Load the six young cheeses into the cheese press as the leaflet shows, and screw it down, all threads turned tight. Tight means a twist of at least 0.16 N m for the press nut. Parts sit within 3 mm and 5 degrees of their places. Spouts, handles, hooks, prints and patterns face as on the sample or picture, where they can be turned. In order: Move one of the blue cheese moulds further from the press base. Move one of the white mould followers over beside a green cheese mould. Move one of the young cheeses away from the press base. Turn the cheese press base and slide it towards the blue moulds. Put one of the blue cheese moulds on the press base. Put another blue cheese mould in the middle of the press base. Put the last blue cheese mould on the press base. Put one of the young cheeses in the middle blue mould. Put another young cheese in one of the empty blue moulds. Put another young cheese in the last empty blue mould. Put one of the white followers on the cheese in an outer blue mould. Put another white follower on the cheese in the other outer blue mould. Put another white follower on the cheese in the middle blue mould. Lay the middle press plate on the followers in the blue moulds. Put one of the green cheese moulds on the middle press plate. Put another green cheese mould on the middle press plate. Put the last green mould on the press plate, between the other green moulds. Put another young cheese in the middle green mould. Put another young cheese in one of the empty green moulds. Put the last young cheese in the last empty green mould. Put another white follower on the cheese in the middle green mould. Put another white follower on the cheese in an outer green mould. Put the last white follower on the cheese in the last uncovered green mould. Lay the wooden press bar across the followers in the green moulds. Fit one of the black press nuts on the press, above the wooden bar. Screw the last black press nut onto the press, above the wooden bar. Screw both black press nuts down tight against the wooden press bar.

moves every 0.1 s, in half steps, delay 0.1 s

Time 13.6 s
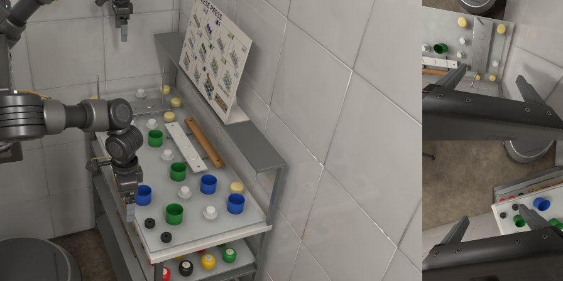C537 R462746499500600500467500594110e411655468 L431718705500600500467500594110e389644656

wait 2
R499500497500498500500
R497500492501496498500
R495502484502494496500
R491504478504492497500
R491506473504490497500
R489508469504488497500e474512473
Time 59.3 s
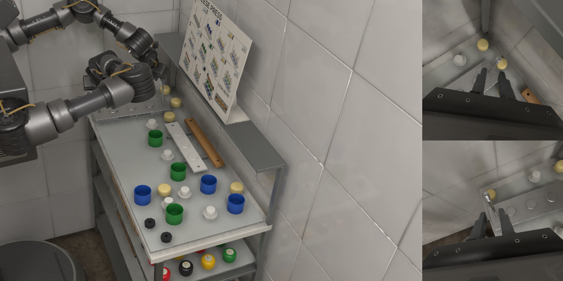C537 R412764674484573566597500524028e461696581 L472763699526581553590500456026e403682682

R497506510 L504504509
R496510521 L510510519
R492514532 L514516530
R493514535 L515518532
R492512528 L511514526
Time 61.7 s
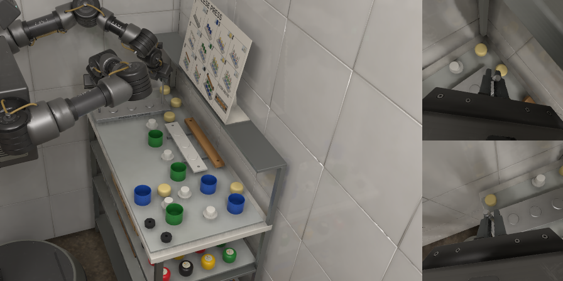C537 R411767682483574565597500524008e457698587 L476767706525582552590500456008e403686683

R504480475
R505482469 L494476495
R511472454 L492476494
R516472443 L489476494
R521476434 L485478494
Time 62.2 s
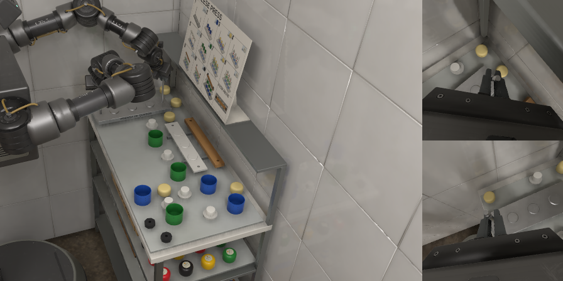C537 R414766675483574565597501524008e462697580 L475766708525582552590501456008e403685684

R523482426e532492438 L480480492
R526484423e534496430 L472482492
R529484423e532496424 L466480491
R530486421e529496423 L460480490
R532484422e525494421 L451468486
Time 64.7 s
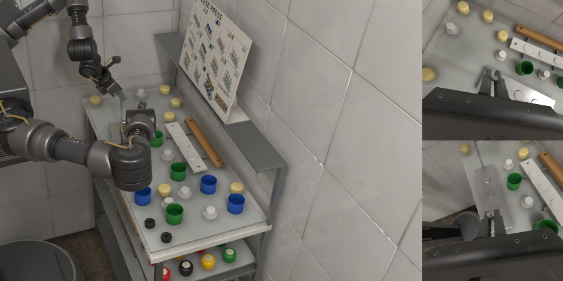C537 R458763595483573566597500524008e465701485 L439762657550581531551501414008e395661675

R521488459 L503486450497514496500
R517488468 L501486462497510496500
R509488478 L498486474499508497500
R504488484 L495484479499506497500
R499488488 L493484487499504497500
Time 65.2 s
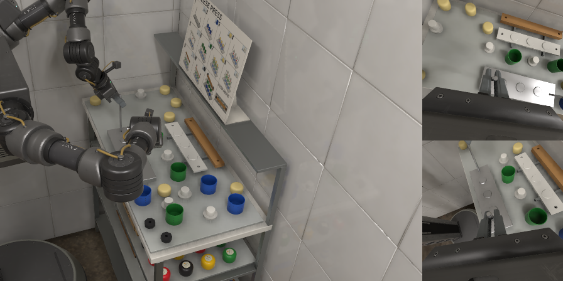C537 R464763587484574566597500524008e461702480 L441762648553581525542501409008e396662671

hold
hold
L493486496
hold
hold
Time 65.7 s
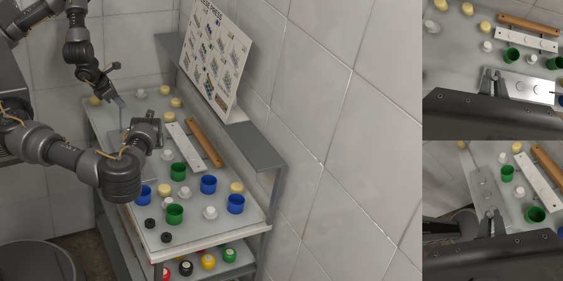C537 R464763586484574566597500524008e461702479 L441762647553581524541501409008e396662671

R495490497 L493488496
L493490496
R495492497 L493492496
R496502500502500501518 L495504497499500497518
L496502495
hold
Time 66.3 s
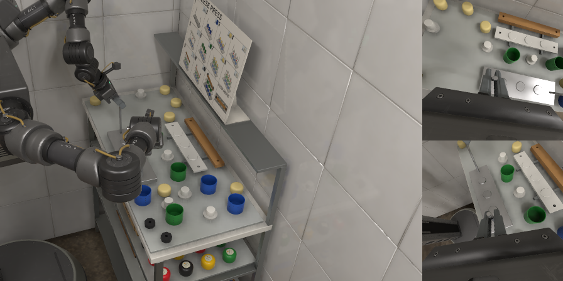C537 R464763587484574566597500524014e462702480 L441763647554581524541500409019e397663671

hold
R501500494 L496500500
R503494486 L484492496
R503486472 L472484490
R505482460 L462476482
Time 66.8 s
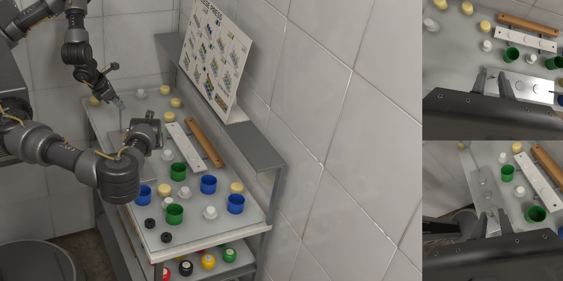C537 R464762585484573566597500524026e460702477 L438762646554581524541500409026e396661670

R515484458 L461482493500498500500
R529490470 L467498519500494500500
R547502479496504500540 L471516548500482500534
R569516480492510498540 L469528568501464498500e508506484
R585528475488522498540 L463532575504450497500
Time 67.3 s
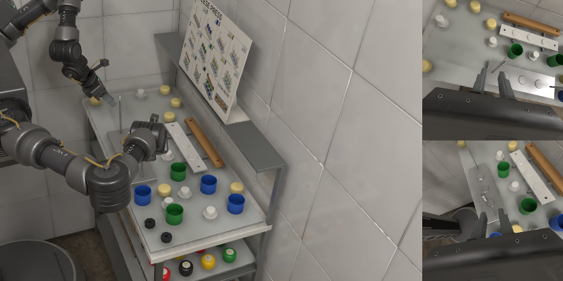C537 R472760576485574565598500522032e457703473 L429761650552580528548499413038e395659667

R598538468483536498530e511492514 L459532578505440496500
R601546471480546499500 L458532577504436497500
R600552480480554499500 L458534580505436498500
R598554485481560501500 L459536583505436498500
R602552481480564503500 L460534581505438498500
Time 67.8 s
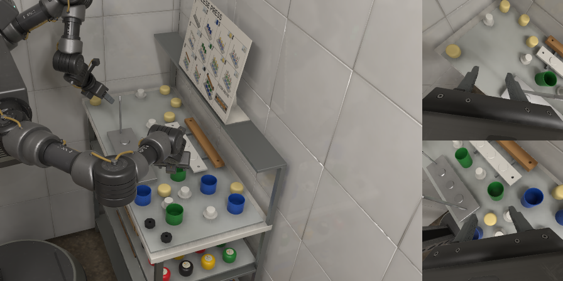C537 R496772570507583555599501486070e461703480 L419770670532578554586500449060e401666664

R604546473482568504500 L459532578505438498500
R604540469484570505500 L461530575505440498500e509536534
R603534466487572507500 L461530575504440500500e506534537
R602530468489572508500 L462530573504444500500
R596524471492566507500 L465530567504454500500
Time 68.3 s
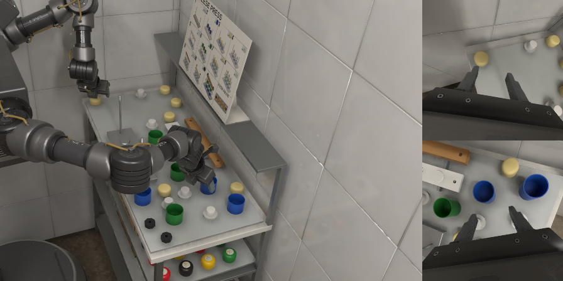C537 R523783562528591532573501432070e469704494 L409779690499575567600500502060e403675674

R589516476494556503500 L469528560504466502500
R581506479496544503500 L475522548502478501500
R568496486497528501500 L483516527
R552496491498514499500 L492510512
R532500494498506499500
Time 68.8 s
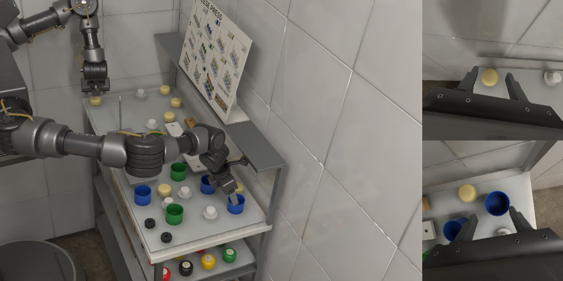C537 R544785557534593516542500409070e474705510 L403785702484573566597500524060e402681682

R515502497
R504502500 L500498500
hold
R500498500
hold
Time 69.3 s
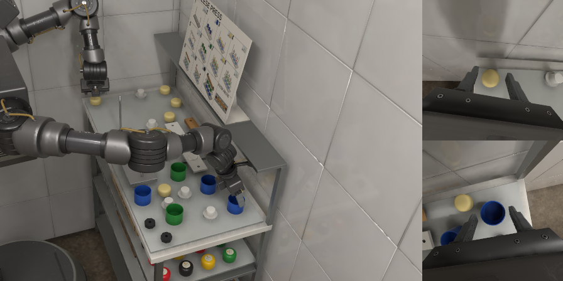C537 R547786556534593515541500409070e475706512 L403785702484573566597500524060e402681682

hold
hold
R500506500
R499514502
R499526502
R499530502
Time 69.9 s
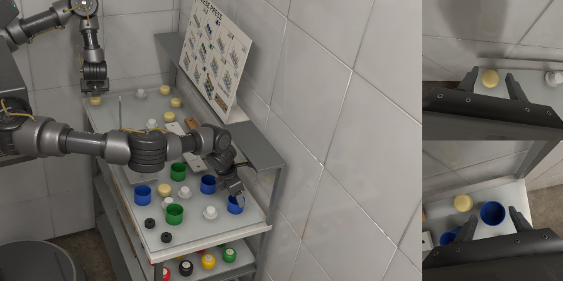C537 R547788556534593515541500409070e475708512 L403785702484573566597500524060e402681682

R499524502
R499514502
R498506499
hold
R500500500
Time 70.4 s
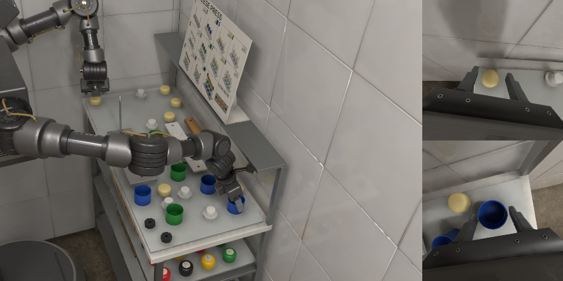C537 R547792557534593515541500409070e475710512 L403785702484573566597500524060e402681682

R500500500502500501484
hold
R500498500
hold
hold
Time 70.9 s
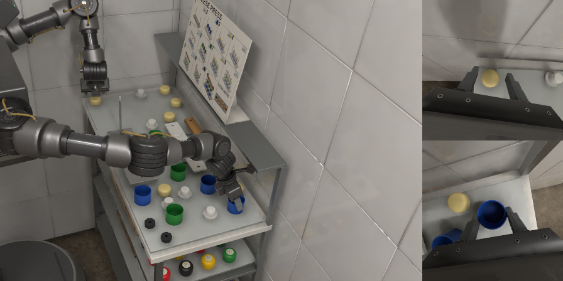C537 R547792557534593515541500409057e475710512 L403785702484573566597500524060e402681682

R497490501
R493482501498500499496
R473478504499502497500e494480477
R450480505501504498500e488478458
R424476508502512496500
R407474510502520496500
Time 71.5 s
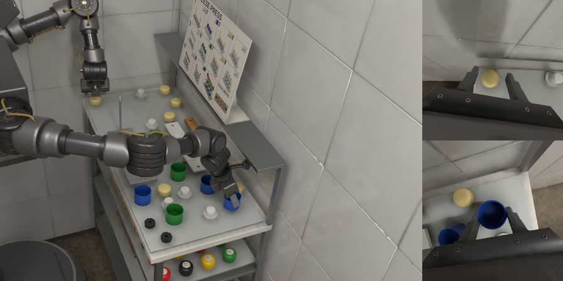C537 R540788557536592515538500408057e473706504 L403785702484573566597500524060e402681682

R400470515503526495500
R397470521503532495500
R401468534502534496500e504472522
R407468549499534497500e511444562
R422468568498532499500e514422604
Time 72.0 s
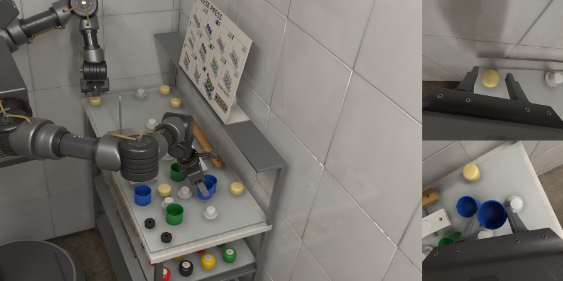C537 R515780563543590507514501401057e472698505 L403785702484573566597500524060e402681682

R438470580497530501500e508416633
R451476594499530502500e501434645
R457486600499530502500e491450647
R460502599501528503500e487474642
R456514594501526503500e480486634
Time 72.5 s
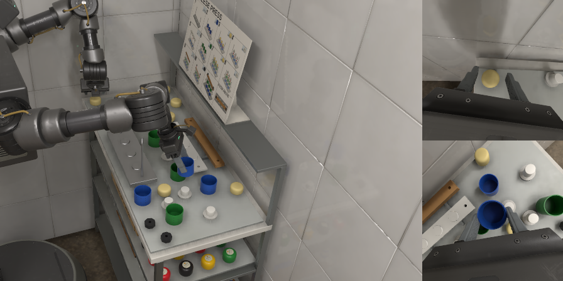C537 R500775585543590494487500401057e472683540 L403785702484573566597500524060e402681682

R445520580501524503500e476492616
R433520560501522503500e475496595
R413514534502520505500e471484573
R398510510502522505500e474482554
R395504490502520505500e472472542
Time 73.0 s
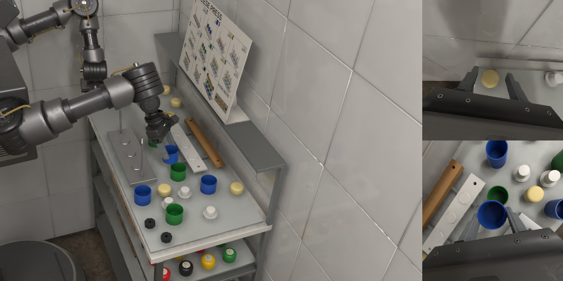C537 R483779601538591487467500406057e465680563 L403785703484573566597500524060e402681682

R395502481502518505500e473470535
R411508481500512504500e477480531
R431514485501506503500
R458520490
R482518495
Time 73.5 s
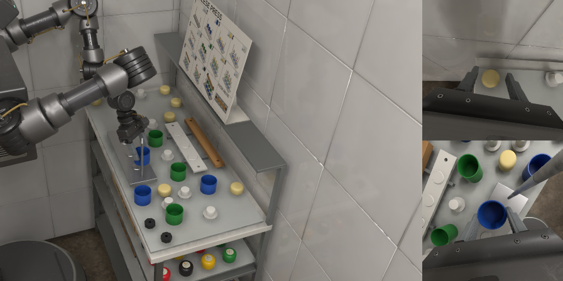C537 R461782597534593484457500410057e461677570 L403785703484573566597500524060e402681682

R494512499
R498504499500502500500
hold
hold
R500504500
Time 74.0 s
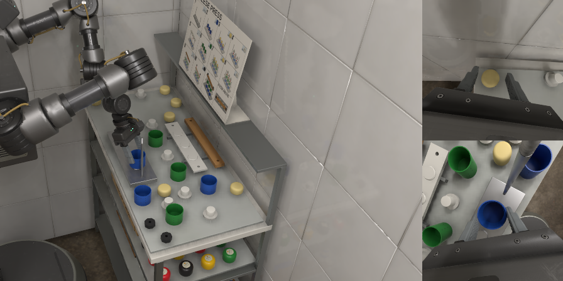C537 R459784597534593484456500410057e461679571 L403785702484573566597500524060e402681682

R499508502
R499512502
R499514502
R498512499
R498508499500500500510
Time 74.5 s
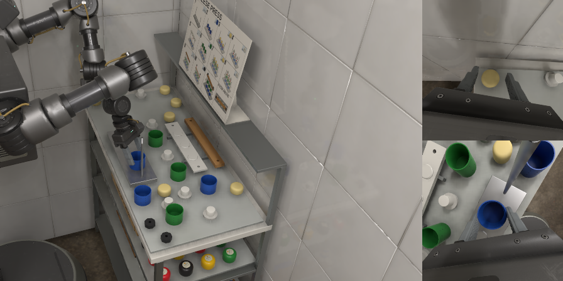C537 R459787597534593483456500410057e461681572 L403785702484573566597500524060e402681682

hold
hold
R500500500
R500498500
R500488500
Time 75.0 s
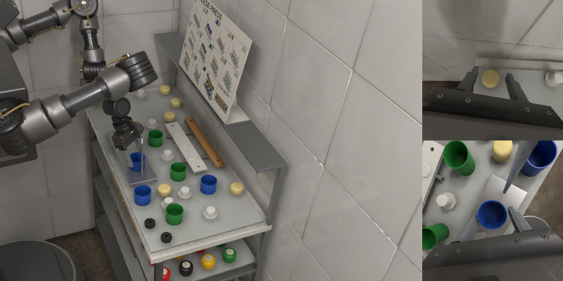C537 R459787597534593483456500410067e461682573 L403785702484573566597500524060e402681682

R500474500
R499450497502500501500
R495428493503500504500
R485418481503500508500e491430444
R476424465505500512500e492432428
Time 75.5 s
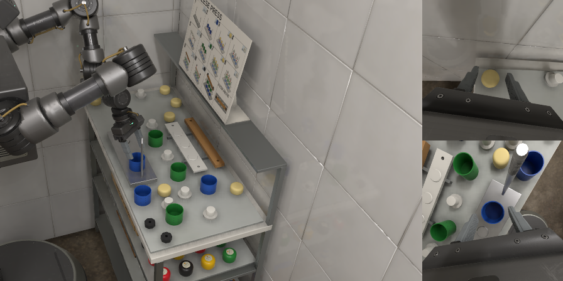C537 R458774595531594485456500410067e460671565 L403785703484573566597500524060e402681682

R462442447506500514500
R455466431508500515500
R460486421508500515500
R476496416505500516500
R507500418505500516500
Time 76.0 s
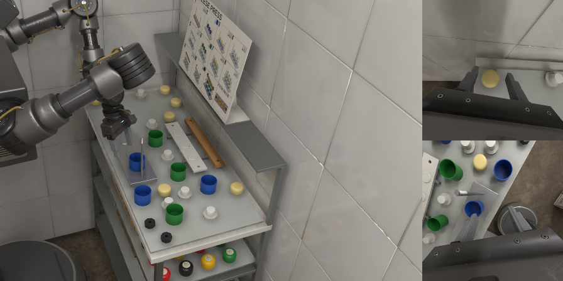C537 R449765578519598491456501410067e462663541 L403785702484573566597500524060e402681682

R537502425507500517500
R563510436508500515500e514540361
R574520444506500514500e508546380
R568540456506500514500e509556412
R550558469506500514500
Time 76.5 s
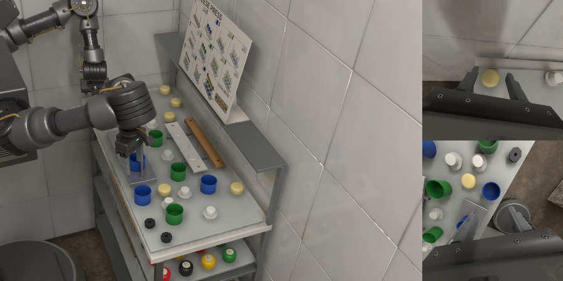C537 R463769562505600498456500410067e466674509 L403785702484573566597500524060e402681682

R532566483504500509500
R518564491503500504500
R506548497
R500530500
hold
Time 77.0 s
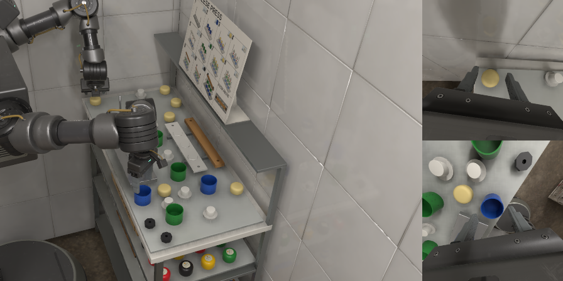C537 R468783559500600500456500410067e469686505 L403785702484573566597500524060e402681682

hold
R500500500
hold
R500500500
R500504500
R500512500
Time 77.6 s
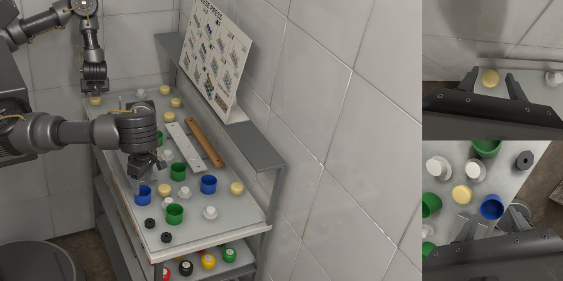C537 R468784559500600500456500410067e470686506 L403785702484573566597500524060e402681682

R502526501e509530500
R502538501e512542499
R502538501
R502526501
R501514503
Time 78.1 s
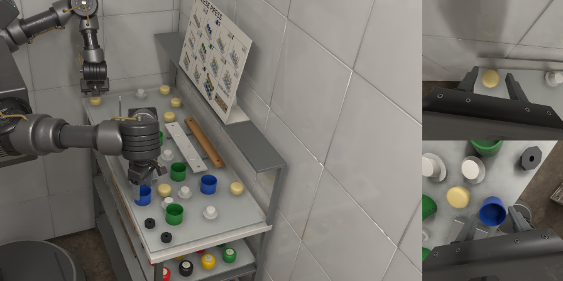C537 R468791560500600500456500410067e472693506 L403785702484573566597500524060e402681682

hold
hold
hold
R501500498502500501486
hold
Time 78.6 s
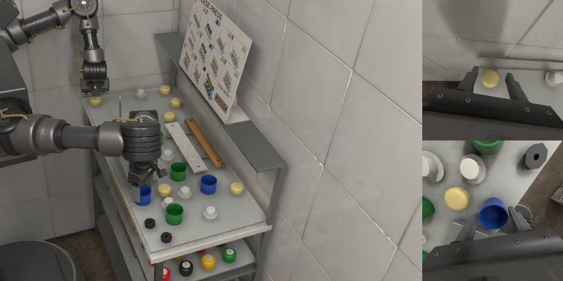C537 R468792560500600500456500410067e472694506 L403785702484573566597500524060e402681682

hold
hold
hold
hold
R497494501
R498482499
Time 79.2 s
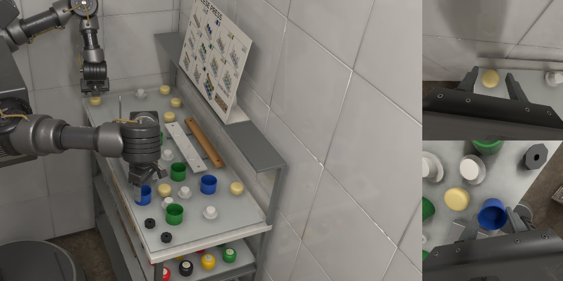C537 R468792560500600501456501410057e472694506 L403785702484573566597500524060e402681682

R504466505
R511448513
R525442529
R543450547
R559466564e507474565
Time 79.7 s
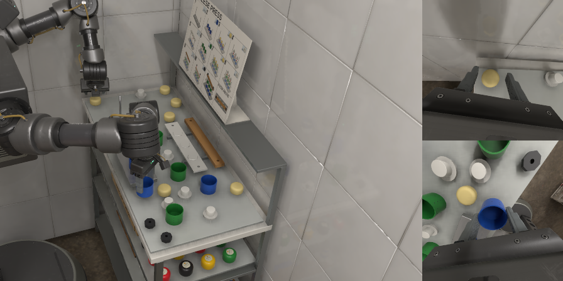C537 R472782563500600501456501410057e471687509 L403785702484573566597500524060e402681682

R568482578e510484584
R564494590e511494596
R550500598
R527500604
R501500606
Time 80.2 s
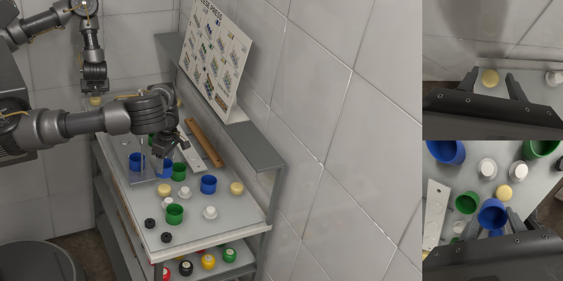C537 R487778585499600500456500410057e473686533 L403785702484573566597500524060e402681682

R475500604
R453498599
R433500585500500500500e484498578
R416500567
R403500544
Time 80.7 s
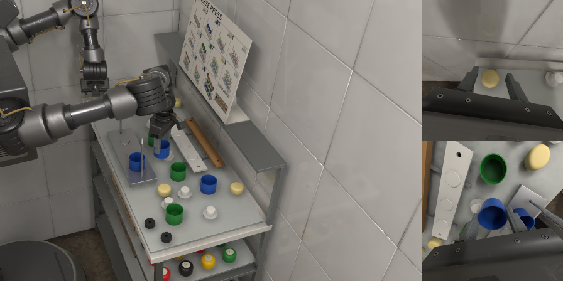C537 R476779610500600500456500410057e470686554 L403785703484573566597500524060e402681682

R399500522
R405508509
R421518504
R446524504
R474524502
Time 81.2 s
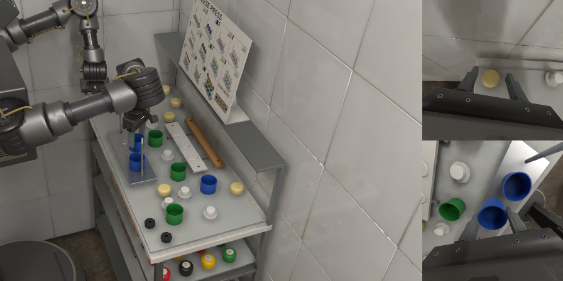C537 R453781615500600500456500410057e469688561 L403785702484573566597500524060e402681682

R491516500
hold
hold
R500500500
hold
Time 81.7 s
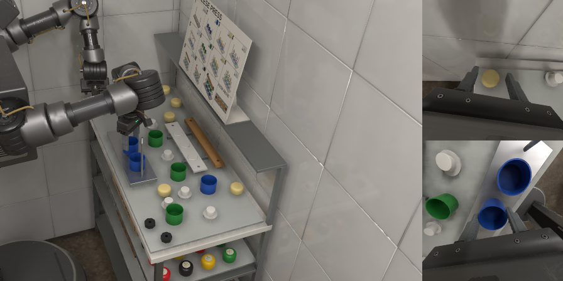C537 R451784615500600500456500410057e469690562 L403785702484573566597500524060e402681682

hold
R501504498
R499508497
R499512497
R501514498
R500512500e498500504
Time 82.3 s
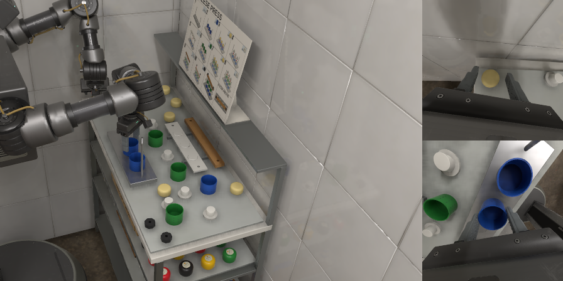C537 R451786615500600500456500410057e469692562 L403785702484573566597500524060e402681682

R500510500500500500510e497500505
hold
hold
hold
R500498500
R500488500
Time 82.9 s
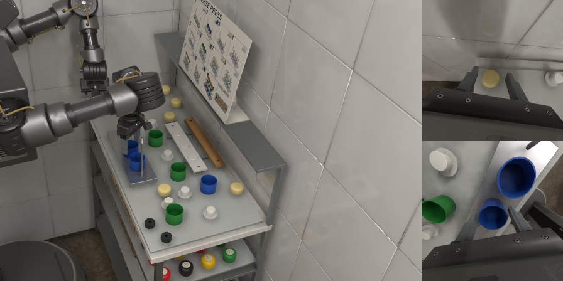C537 R452787615500600500456500410067e469692562 L403785702484573566597500524060e402681682

R501476498
R506462497
R516454490500494500500
R536452478498482499500
R557458469498466499500
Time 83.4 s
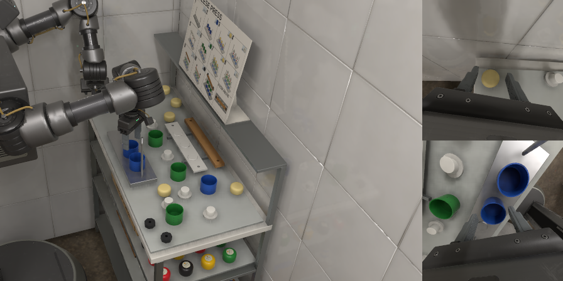C537 R454779613500600500459500409067e469685557 L403785703484573566597500524060e402681682

R577468461499448497500
R589480454499434497500
R595498452500426496500e506486449
R595514452501424494500e508496455
R597524451503422490500e509504453
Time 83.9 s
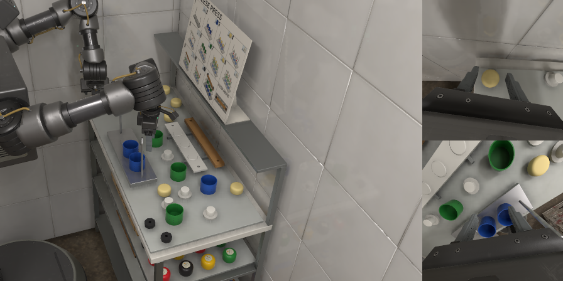C537 R475774603502600500510500401067e470681545 L403785702484573566597500524060e402681682

R594530450504422488500
R592528449506422488500e513526439
R593526447508422488500e515534429
R595524448511424488500e514542426
R590518452513428489500e510544429
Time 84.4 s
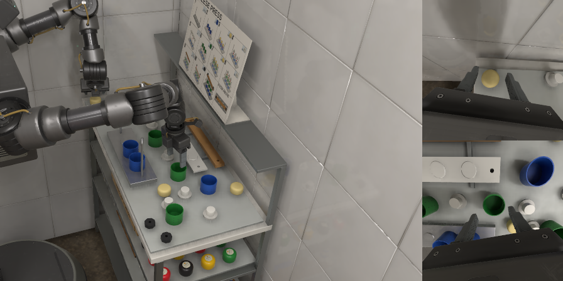C537 R499781590508599510571501430067e473687529 L403785702484573566597500524060e402681682

R585512458513436489500e507544438
R577506464514446491500e504536457
R569504471510462494500
R557502478506478497500
R540504487504490497500
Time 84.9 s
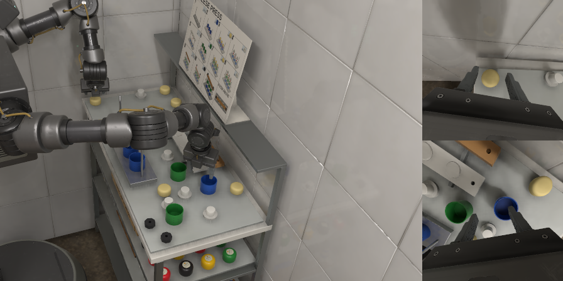C537 R520784580507597524595500469067e475695520 L403785702484573566597500524060e402681682

R522508493
R508506497
R503502499500500500500
R500498500
hold
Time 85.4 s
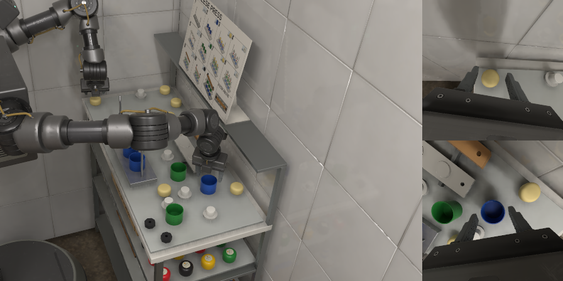C537 R524785578507597525596500472067e475696521 L403785702484573566597500524060e402681682

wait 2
R500508500
R500518500
R498528499
R498532499
R498528499
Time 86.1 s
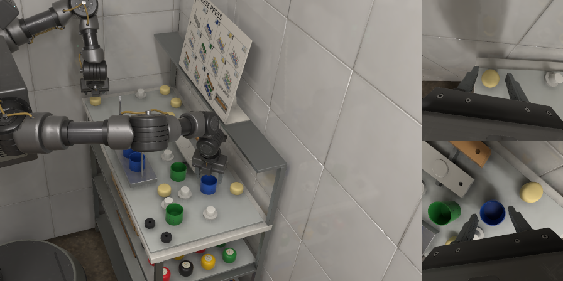C537 R524789578507597525596500472067e475699521 L403785702484573566597500524060e402681682

R500518500
R500508500
hold
hold
R500500500500500500486
hold
